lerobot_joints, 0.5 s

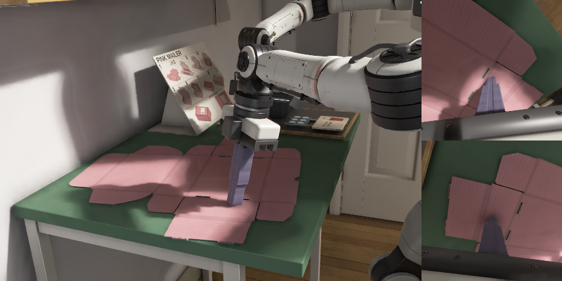R joints 85 38 -100 93 -97 66 -122, 518 -149 817, 14 15 -98, 1 99 15, 0. L joints 71 33 -81 94 -117 86 -87, 522 151 818, 19 4 -98, -52 85 -7, 0. Torso joints 342. Camera 481 904 1200, 10 -94 -33, -99 -9 -5
{"right_j1.pos": 85.1, "right_j2.pos": 38.3, "right_j3.pos": -100.4, "right_j4.pos": 93.4, "right_j5.pos": -96.7, "right_j6.pos": 65.5, "right_j7.pos": -122.2, "right_grip.pos": 0, "left_j1.pos": 70.7, "left_j2.pos": 32.5, "left_j3.pos": -81.1, "left_j4.pos": 94.1, "left_j5.pos": -117.1, "left_j6.pos": 86.1, "left_j7.pos": -87.2, "left_grip.pos": 0, "t1.pos": 341.5}

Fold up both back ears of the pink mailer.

{"right_j1.pos": 89.5, "right_j2.pos": 36.9, "right_j3.pos": -100.6, "right_j4.pos": 87.1, "right_j5.pos": -99.2, "right_j6.pos": 67.2, "right_j7.pos": -127.0, "right_grip.pos": 0, "left_j1.pos": 75.2, "left_j2.pos": 35.0, "left_j3.pos": -80.5, "left_j4.pos": 90.9, "left_j5.pos": -114.8, "left_j6.pos": 84.3, "left_j7.pos": -105.2, "left_grip.pos": 0, "t1.pos": 339.3}
